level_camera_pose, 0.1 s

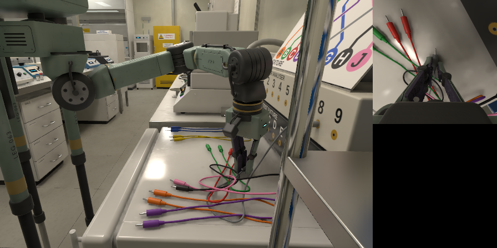R 147 285 496, 7 99 8, 75 0 -67, 11. Base. Camera 309, 0 33 94, 100 0 0
R537571374507599508575500433011 B500500500

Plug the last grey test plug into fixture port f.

R536564374508599507567500425000
